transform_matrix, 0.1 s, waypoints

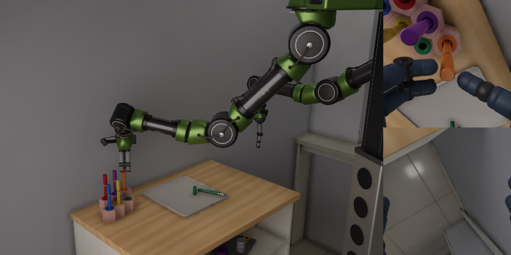R 640 131 150, 28 15 -95, 95 10 30, 126, tips 0 -75 146, 12 73 147, -12 73 147. L 427 733 142, 0 1 -100, 98 -17 0, 19, tips 0 19 130, 12 -18 131, -12 -17 131. Base. Camera -1053 940 781, 91 -28 -31, -30 -96 1
right matrix: -0.142 0.950 0.279 0.640 0.983 0.103 0.149 0.131 0.113 0.295 -0.949 0.150; gripper: 0.126; thumb: 0.000 -0.075 0.146; index: 0.012 0.073 0.147; middle: -0.012 0.073 0.147
left matrix: 0.174 0.985 0.000 0.427 0.985 -0.174 0.006 0.733 0.006 -0.001 -1.000 0.142; gripper: 0.019; thumb: 0.000 0.019 0.130; index: 0.012 -0.018 0.131; middle: -0.012 -0.017 0.131
base: 0.000 0.000 0.000

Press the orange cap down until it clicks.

right matrix: -0.141 0.951 0.274 0.640 0.984 0.104 0.147 0.131 0.111 0.291 -0.950 0.150
left matrix: 0.175 0.985 0.002 0.426 0.985 -0.175 0.006 0.733 0.006 0.001 -1.000 0.154; index: 0.012 -0.017 0.131; middle: -0.012 -0.018 0.130
